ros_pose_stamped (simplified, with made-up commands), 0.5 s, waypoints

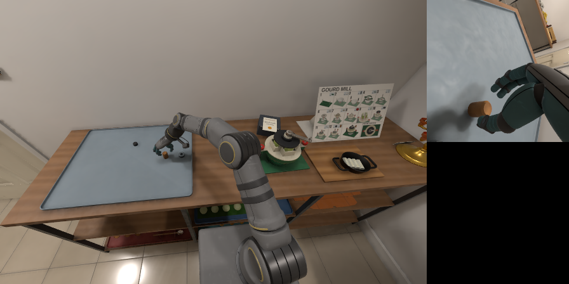R 529 335 69, 24 5 -97, -23 97 0, 40, tips 13 13 105, 20 65 106, 6 66 105. Base. Head -6 47. Camera 20 152 662, 68 -7 -73, -10 -99 0
pose: {position: {x: 0.5288, y: 0.3348, z: 0.0690}, orientation: {x: -0.113, y: 0.986, z: 0.013, w: 0.123}}
gripper: {position: 0.0398}
thumb: {thumb_x: 0.0129, thumb_y: 0.0130, thumb_z: 0.1047}
index: {index_x: 0.0203, index_y: 0.0652, index_z: 0.1057}
middle: {middle_x: 0.0056, middle_y: 0.0656, middle_z: 0.1053}
base: {forward: 0.0000, left: 0.0000, turn_left: 0.000}
head: {pan: -0.101, tilt: 0.820}

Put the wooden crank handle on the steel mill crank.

pose: {position: {x: 0.5362, y: 0.3458, z: 0.0627}, orientation: {x: -0.127, y: 0.983, z: 0.017, w: 0.128}}
gripper: {position: 0.0402}
thumb: {thumb_x: 0.0129, thumb_y: 0.0128, thumb_z: 0.1047}
index: {index_x: 0.0203, index_y: 0.0653, index_z: 0.1056}
middle: {middle_x: 0.0055, middle_y: 0.0661, middle_z: 0.1053}
head: {pan: -0.103, tilt: 0.820}
